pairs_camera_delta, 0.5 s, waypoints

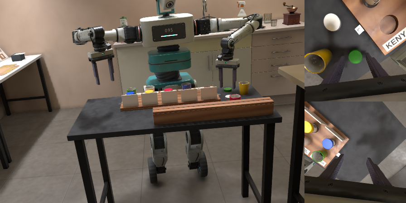R -256 -115 1629, 10 93 36, -84 27 -47, 74. L 454 -93 1797, 10 93 36, -84 -12 53, 67. Base. Camera 642, -10 -93 -36

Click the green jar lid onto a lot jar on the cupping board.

R: position x=+0 y=+0 z=+0 rotation rx=+0.0 ry=+0.1 rz=-0.1 | L: position x=+2 y=+16 z=+6 rotation rx=-0.1 ry=-0.1 rz=+0.0 grip=-31 | base forward=+0 left=+0 turn_left=+0.0
